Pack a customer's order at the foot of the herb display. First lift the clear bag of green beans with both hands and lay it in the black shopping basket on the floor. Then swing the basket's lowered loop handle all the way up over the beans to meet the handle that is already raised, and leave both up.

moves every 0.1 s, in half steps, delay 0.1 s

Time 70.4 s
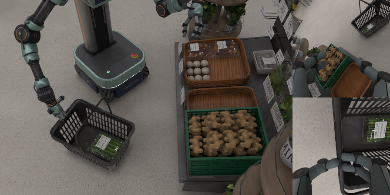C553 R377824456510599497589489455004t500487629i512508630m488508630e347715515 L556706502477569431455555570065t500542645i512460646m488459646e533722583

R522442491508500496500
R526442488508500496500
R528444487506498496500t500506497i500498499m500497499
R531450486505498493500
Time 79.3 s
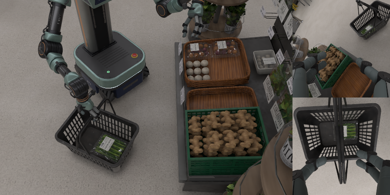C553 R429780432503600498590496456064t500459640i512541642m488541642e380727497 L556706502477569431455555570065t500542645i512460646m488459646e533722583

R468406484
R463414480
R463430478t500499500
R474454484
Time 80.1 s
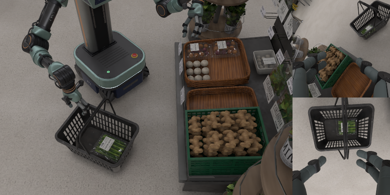C553 R420758426503600499590496456065t500458641i512541642m488541642e369712488 L556706502477569431455555570065t500542645i512460646m488459646e533722583

hold
hold
hold
hold
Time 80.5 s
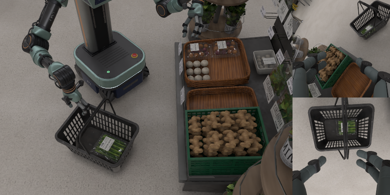C553 R420758426503600499589496456065t500458641i512541642m488541642e369712488 L556706502477569431455555570065t500542645i512460646m488459646e533722583

hold
hold
hold
hold
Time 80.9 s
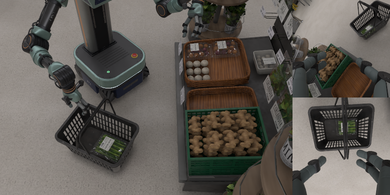C553 R420758426503600499589496456065t500458641i512541642m488541642e369712488 L556706502477569431455555570065t500542645i512460646m488459646e533722583

done
